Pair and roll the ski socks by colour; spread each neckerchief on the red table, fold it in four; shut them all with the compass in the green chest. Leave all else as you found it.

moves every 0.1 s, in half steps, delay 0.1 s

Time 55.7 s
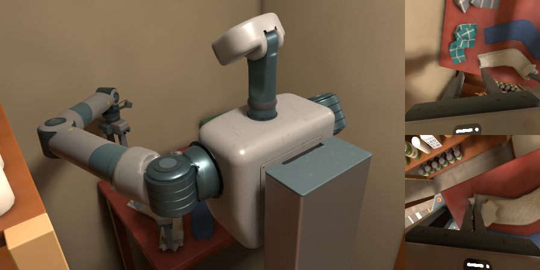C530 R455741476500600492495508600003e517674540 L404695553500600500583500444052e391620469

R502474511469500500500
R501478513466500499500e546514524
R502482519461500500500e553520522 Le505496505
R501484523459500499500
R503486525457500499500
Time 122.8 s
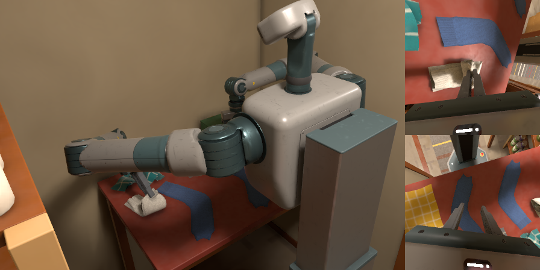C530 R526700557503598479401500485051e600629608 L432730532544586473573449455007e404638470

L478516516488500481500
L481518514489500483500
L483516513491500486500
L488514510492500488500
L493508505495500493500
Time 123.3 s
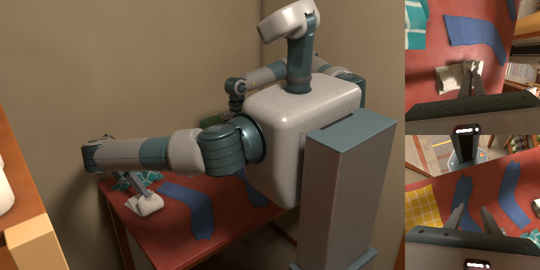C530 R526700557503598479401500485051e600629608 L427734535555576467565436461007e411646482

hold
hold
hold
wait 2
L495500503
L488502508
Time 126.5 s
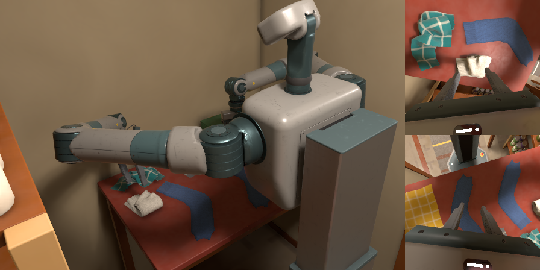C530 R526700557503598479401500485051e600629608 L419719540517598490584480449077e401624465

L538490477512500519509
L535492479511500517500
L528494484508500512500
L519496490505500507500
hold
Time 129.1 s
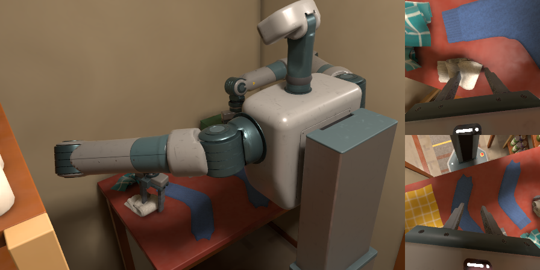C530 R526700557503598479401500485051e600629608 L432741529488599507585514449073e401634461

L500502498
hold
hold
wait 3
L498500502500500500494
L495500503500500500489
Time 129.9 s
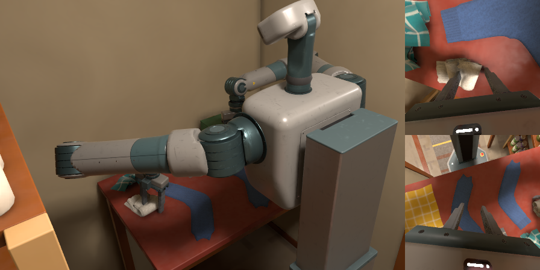C530 R526700557503598479401500485051e600629608 L432742529487599507585514449073e401635461

L490500506
L490498506500500498494
L490498506
L493498505500500498494
L493500505e502492511
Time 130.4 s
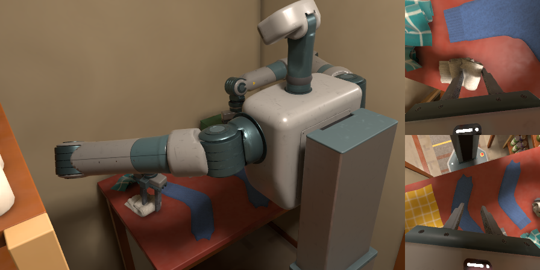C530 R526700557503598479401500485051e600629608 L431742530488599507585514449056e401634461

L493500505498500498493e502494511
L493500505
L493500503498500498494
L493500503
L493500503498500498493
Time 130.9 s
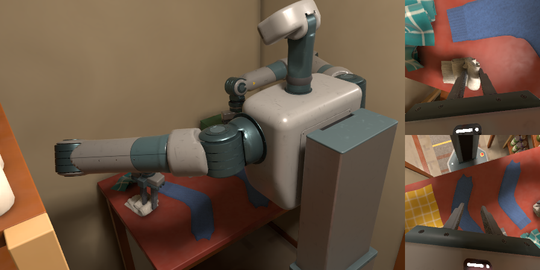C530 R526700557503598479401500485051e600629608 L429742531489599507585513449037e401633461

L493500503
L493502503498500498493
L493502503
L493502503498500498490
L495502503498500498490
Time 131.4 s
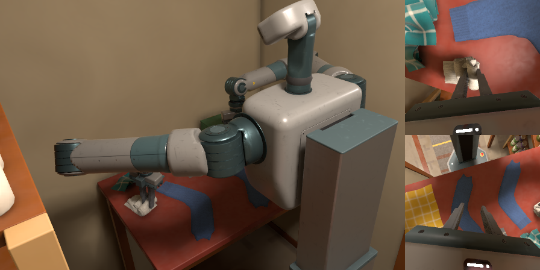C530 R526700557503598479401500485051e600629608 L427741532490599506585511449018e401633462

L496502501498500498491
L498502500498500498491
L498502500498500498493
L500502498498500500493
L500502500500500500493
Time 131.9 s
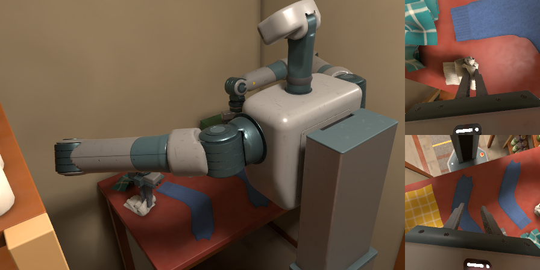C530 R526700557503598479401500485051e600629608 L427741533492600505585509449013e401633462

hold
L500502498
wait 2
L510498492498500500500
L521494486498500498500
L531490480497500495500
L538488475497500495500
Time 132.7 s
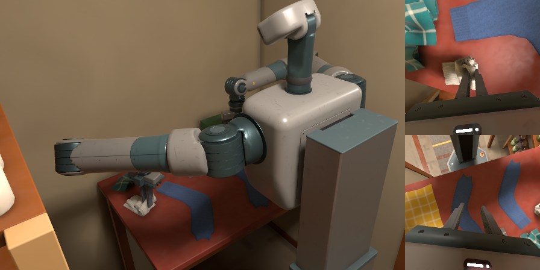C530 R526700557503598479401500485051e600629608 L427741533492600504585509449013e401633462

L540486474495500493500
L540484474495500493500
L535482481496500491500
L526480485494500490500
L516476491492500488500
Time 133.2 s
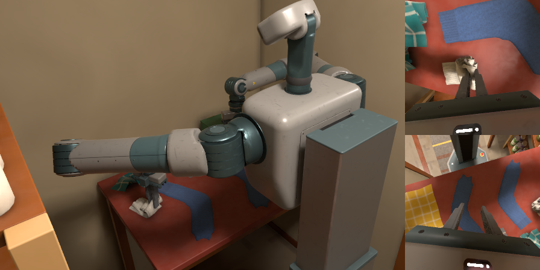C530 R526700557503598479401500485051e600629608 L434739528496600502586504449013e400632460

L508472493491500486500
L503470497488500481500
L502468498485500476500e500484508
L502470500483500474500
L502470500484500472500
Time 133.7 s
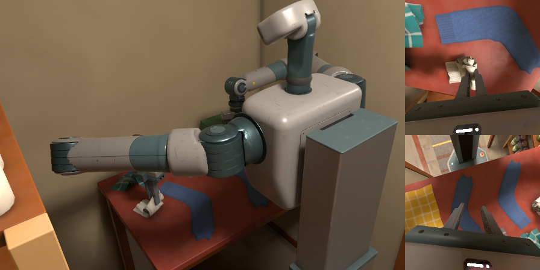C530 R526700557503598479401500485051e600629608 L437734526506600496585493449013e400630460

L497476503484500472500
L490482508482500471500
L483486515482500471500
L475488521482500470500
L471490522484500472500
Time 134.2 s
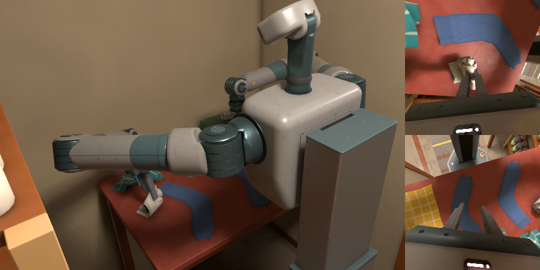C530 R526700557503598479401500485051e600629608 L436729527526595484582470451013e401630463

L468494524485500474500
L469498522487500477500
L471504520486500479500
L473510519488500481500
L473516519487500483500
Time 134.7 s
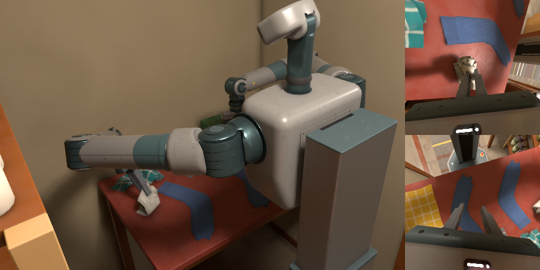C530 R526700557503598479401500485051e600629608 L428728533545585473573448456012e405636473

L473522519489500483500
L476522517489500485500
L479520514492500488500
L483516511494500490500
hold
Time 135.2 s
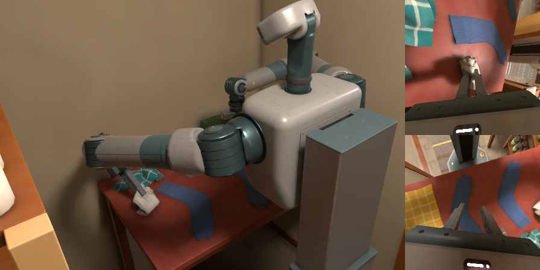C530 R526700557503598479401500485051e600629608 L423732536554577467566436460012e414645486

hold
hold
hold
hold
hold
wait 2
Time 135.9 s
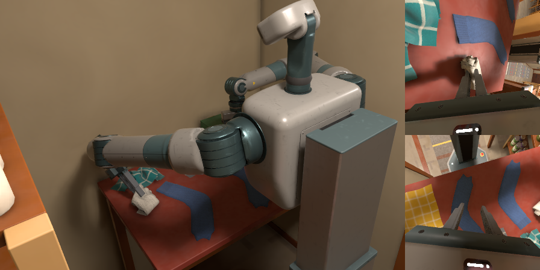C530 R526700557503598479401500485051e600629608 L421734538557575466564434462012e417648490

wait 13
L503498497500500500510
L503496497502500502518
L503496497503500505500
L500494498
L498492502505500507500
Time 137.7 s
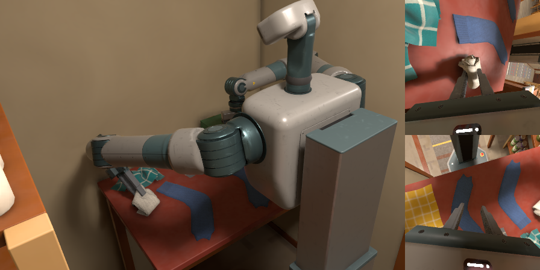C530 R526700557503598479401500485051e600629608 L421734538556576466565435461030e416647489

L492488507506500510500
L485480511509500514500
L479472514511500517504
L479468514512500519500
L483466511512500521506
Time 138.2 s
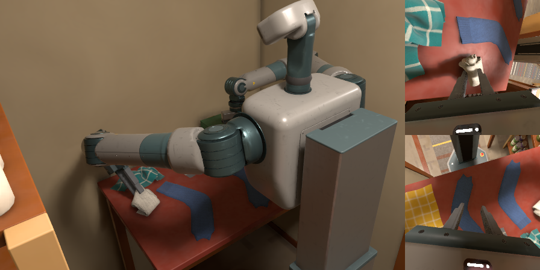C530 R526700557503598479401500485051e600629608 L419731539550581470570441458032e413642486

L490462506514500521500
L498458502515500524506
L502454498517500526500e469438456
L507452497517500526507
L509452496517500526500
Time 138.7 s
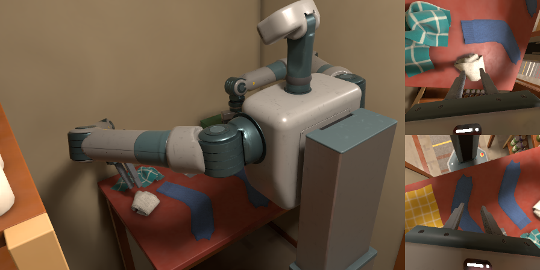C530 R526700557503598479401500485051e600629608 L417723541534592479579460453051e406632477

L511456496515500524507
L515460497514502521500
L523464499514506519510
L534468503512512519500
L546470506513516517509
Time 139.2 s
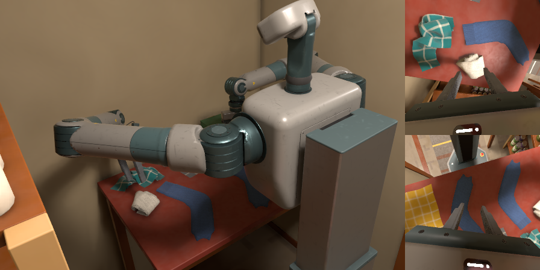C530 R526700557503598479401500485051e600629608 L419715541517598489583479448068e402621468

L555472512513520517500
L561472513513522515508
L563474514511524515500
L563478514510524512506
L554480514508520510500
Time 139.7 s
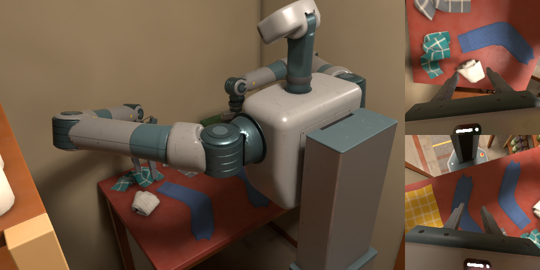C530 R526700557503598479401500485051e600629608 L430710543504600496576494435091e402615469

L543484509509516508500
L527490506
L514494501503506503500
hold
hold
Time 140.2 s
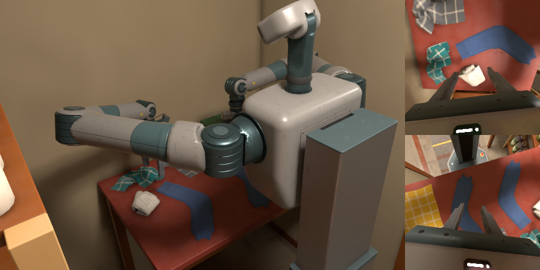C530 R526700557503598479401500485051e600629608 L437708545499600500570501428091e403613472

hold
L502498498
L504498499500502500497
R506504493502508500500 L515500507498508500500
R507510487502516498497 L527504516498516502500e515500536
R512516482504526499500 L542508525497522503500e523500554
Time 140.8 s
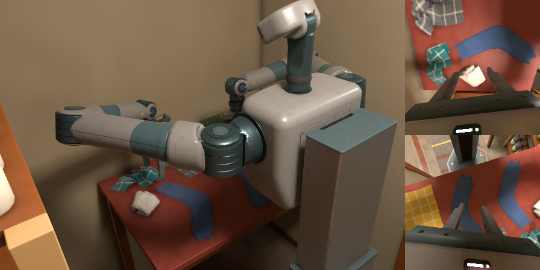C530 R526701557503598480401500487051e600629608 L438708546500600500568500426088e403613472

R512520482504530499500 L549510529497526503496
R514520481504534499500 L554510534497530503500
R513522476504536499500 L558512535497532503497
R514524472504538499500 L561512538499534506500
R514526472504540499500 L565514539499536506497
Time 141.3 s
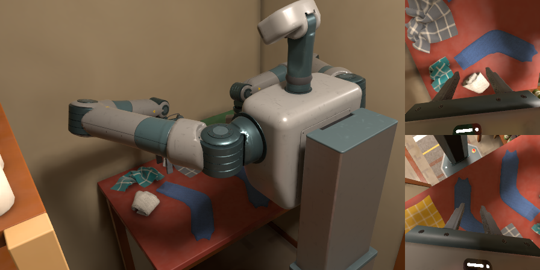C530 R528705553499598482400501509048e601632607 L448710553497600498552500414081e408614484

R516526473505542497500e502518498 L569514541499538506500
R518528473505544497500 L570514544499540506497
R518528471505546497500 L572514546499542506500
R517530469505546497497 L572514546498542508496e563508579
R517530469505548495500 L574516547498544508500e564510575
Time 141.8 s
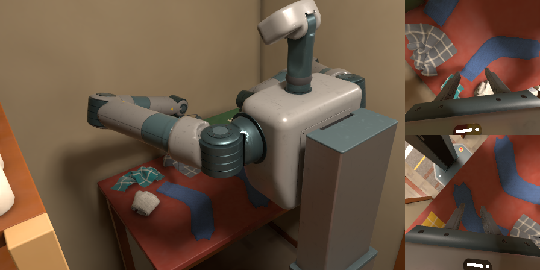C530 R531710548497599486407502536048e602637607 L460713561492600498529500404075e418616498

R517530467503548495500 L574516547498544508497e564510571
R517530469503548495500 L576516547501544506500e567514570
R517530467503548495500 L576516547501542506497e568510566
R517530469503548495500 L576516547503542507500e569514558
R517530469503548495500 L574516547503542507496e571514558
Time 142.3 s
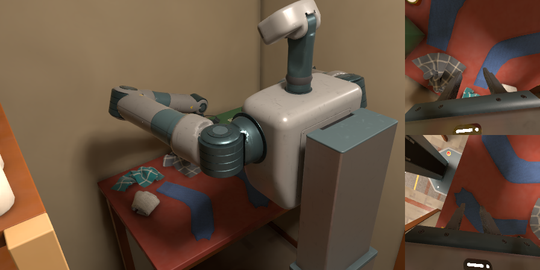C530 R535717542496599490425504566045e600645605 L476717571487599500498500400065e431617513

R517530469503546495500 L572516544503542507500e569516552
R517528469501546494500 L570514544503542507500
R517528471501544494500 L568512543503540507500
R515526470501542494497 L567514541503540505495
R514526472501540494500 L565514539503536505500
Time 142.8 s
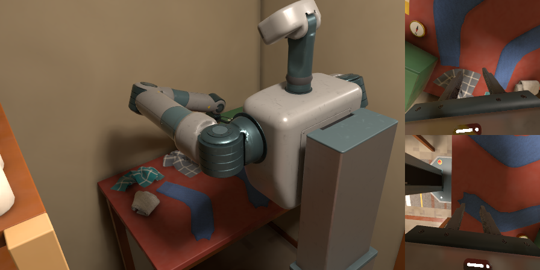C530 R538723536497600492451505587045e598654602 L490720581483598505469500405061e445620524

R514524474501538494500 L561514538503536505500
R511522476501538496500 L556512535503534505500
R511522476499534496500 L552510534503532505496
R511520478499532496500 L547508529503528503500
R511518480499528496500 L543508528503526503500
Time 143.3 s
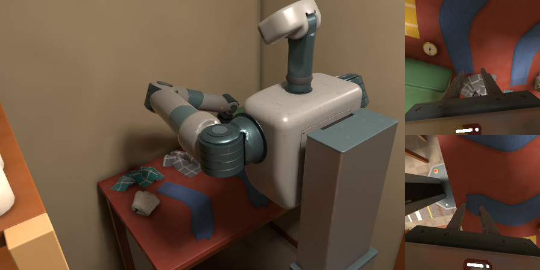C530 R541729531499600493479507598042e598663598 L504724590481598511444499417052e457623531

R508516483501526496500 L538506523503522503500
R505512485500522498500 L533506519503518503500
R504508489 L524502511504512501500
hold
hold
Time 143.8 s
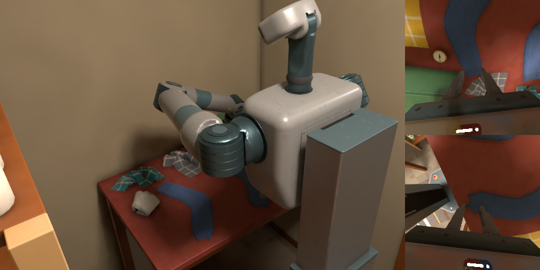C530 R543732528500600493495507600042e599669596 L511725595481597516434499425052e464624534

hold
L498498498
hold
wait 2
R497498495 L497498497
hold
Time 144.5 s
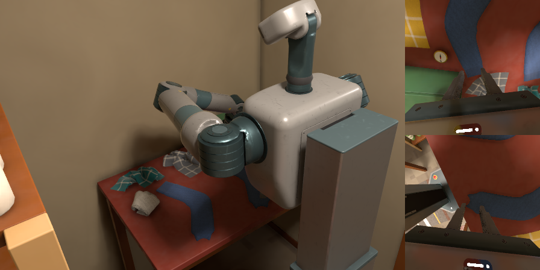C530 R543732528500600493495507600042e599669595 L511725595482597516433500426052e464624534

L497498497
hold
L498498498
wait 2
R497510495502500500500 L500518498
R496522491506500499497e487512493 L500538500
R496536489508500500500e483522486 L502560502500498500500
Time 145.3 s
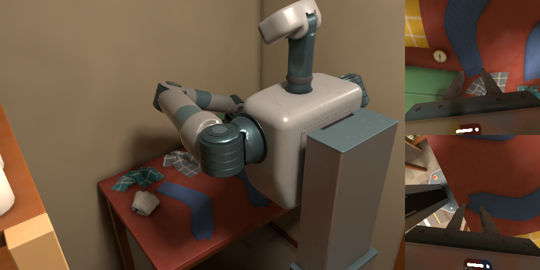C530 R542732528500600493495507600042e598669595 L510726595482597517433500426052e464625533

R497542487510500500500e481526484 L502566502
R496542489510500500500 L502566502
R496538489 L502556502
R497530493 L500544500
R499524496 L500532498
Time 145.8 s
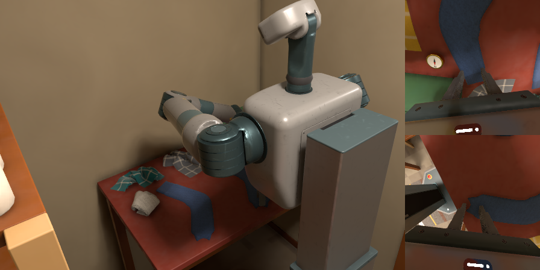C530 R542740527500600499495501600039e595675592 L511737596482597516434500425052e467634534

R498518498 L500520498
R498514498 L500512498
L501506496
L499502496500500500497
hold
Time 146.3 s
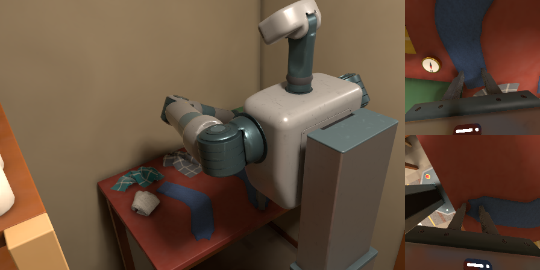C530 R542745526500600500495500600039e595677591 L511744596481597516434500425052e469638534

hold
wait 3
R500500500500500500497 L500498498500500500495
R499500504 L500498498500500500490
R500500508500500500493
R500500510500500500490 L500500498500500500492
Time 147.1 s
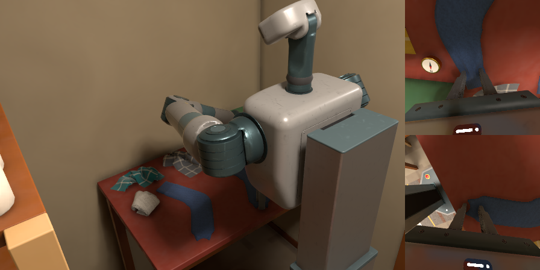C530 R542745526500600500495500600036e596677591 L511744596482597516434500425039e469638534

R500500510
R500500508500500500495 L498498498500500500494
R500500508
R499500506500500500494 L498498498500500500494
R499500506
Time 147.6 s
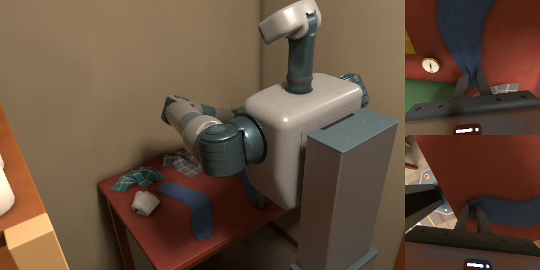C530 R542745528500600500495500600021e597675592 L511744596482597516434500425025e469638534

R499500506500502500495 L500500498502500500493
R498500508
R499500506
R499500504502500500500
hold
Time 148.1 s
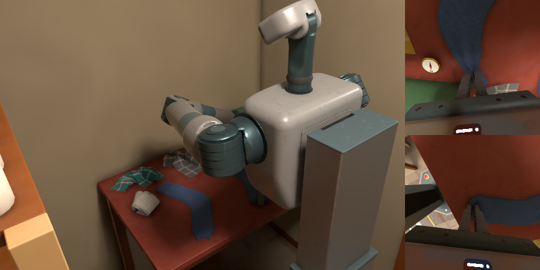C530 R541745530500600499495501600010e598675592 L511744596481597516434500425012e469638534

R500500502502500500497 L498498498500500500496
R498500500500500500500
R498500500500500500495 L498500498500500500495
hold
hold
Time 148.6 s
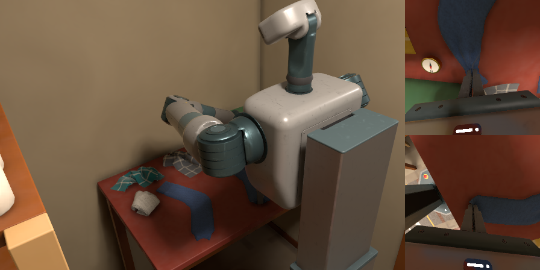C530 R541745530500600500495500600003e599674592 L511744596481597516434500425005e469638534

hold
R498494498498500500500 L501494496
R501488496494500501500 L501486494
R501480494490500500500 L501480494
R504476493488500499500 L501474494
R501472494488500499500 L503470495
